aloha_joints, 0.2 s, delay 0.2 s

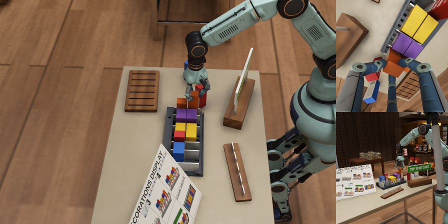R joints -12 25 90 -1 58 13, 507 115 172, 0 1 -100, 100 0 0, 32, tips 0 -22 146, 21 13 146, -21 13 146. Torso joints 281. Base. Camera 494 1274 1389, 7 -65 -75, -100 -8 -2
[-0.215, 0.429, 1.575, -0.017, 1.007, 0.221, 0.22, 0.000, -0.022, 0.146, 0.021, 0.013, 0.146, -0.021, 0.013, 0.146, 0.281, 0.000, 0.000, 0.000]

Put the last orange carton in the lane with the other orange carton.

[-0.215, 0.473, 1.589, -0.027, 0.945, 0.224, 0.12, 0.000, -0.019, 0.145, 0.006, 0.008, 0.140, -0.005, 0.009, 0.140, 0.281, 0.000, 0.000, 0.000]
